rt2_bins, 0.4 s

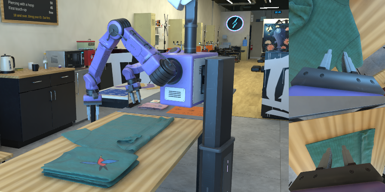R 568 -283 919, -28 -5 -96, -94 -17 28, 34. L 499 234 923, -1 0 -100, 76 65 0, 34. Base. Camera -634 1476 1346, 54 -82 -18, -84 -54 0

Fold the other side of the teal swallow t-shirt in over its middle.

0 157 132 129 132 104 128 164 175 135 130 128 126 77 163 128 128 128
